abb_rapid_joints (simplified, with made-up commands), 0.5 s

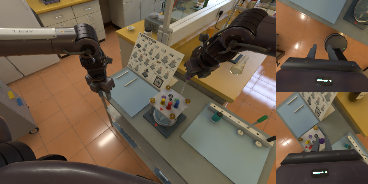R joints 113 30 -109 94 -61 4 128, 600 -75 350, 37 19 -91, 47 -88 1, 16. L joints 120 59 -125 115 -76 10 -48, 430 279 272, 0 0 -100, -19 -98 0, 37. Torso joints 825. Base. Camera 129 23 750, 60 18 -78, 29 -96 0
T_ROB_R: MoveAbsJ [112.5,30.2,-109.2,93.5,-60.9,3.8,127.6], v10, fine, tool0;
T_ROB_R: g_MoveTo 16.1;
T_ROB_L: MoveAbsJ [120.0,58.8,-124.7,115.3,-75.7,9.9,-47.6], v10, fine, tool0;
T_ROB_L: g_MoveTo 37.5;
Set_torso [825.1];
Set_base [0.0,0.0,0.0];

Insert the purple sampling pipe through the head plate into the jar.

T_ROB_R: MoveAbsJ [110.9,19.5,-106.8,91.9,-60.7,2.2,133.3], v200, fine, tool0;
T_ROB_R: g_MoveTo 0.4;
T_ROB_L: MoveAbsJ [120.0,58.6,-124.6,115.3,-75.7,9.9,-47.4], v10, fine, tool0;
Set_base [0.1,0.2,0.0];
